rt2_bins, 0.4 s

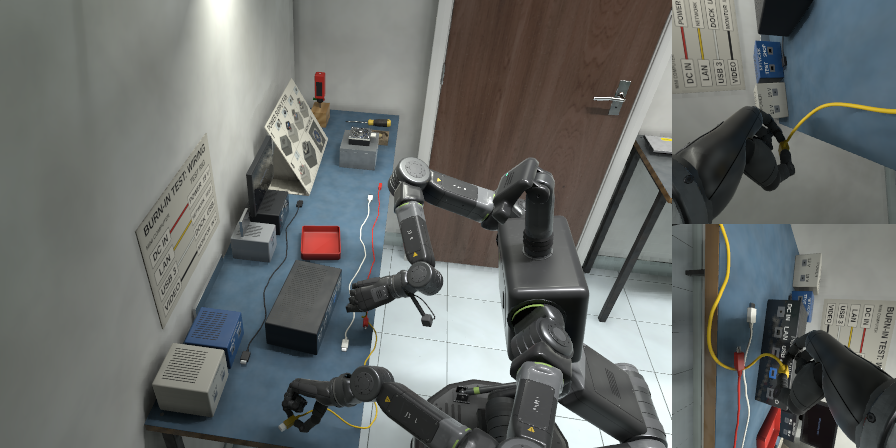R 486 29 81, 46 -57 -68, 77 64 -1, 4, tips 18 33 107, 19 58 109, 6 45 62, -10 43 56, -22 42 51. L 584 405 83, 50 53 -69, -72 69 1, 4, tips 18 -33 106, 18 -59 108, 6 -45 62, -10 -43 56, -22 -42 51. Base. Camera 415 1005 1112, 11 -78 -62, -99 -15 2

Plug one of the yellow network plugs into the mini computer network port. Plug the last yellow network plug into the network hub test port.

0 132 147 133 129 129 180 255 128 129 128 128 128 129 128 128 128 128 128 128 128 128 128 162 79 134 128 128 73 255 129 122 124 130 133 124 128 128 128 128 128 128 128 128 128 128 128 128
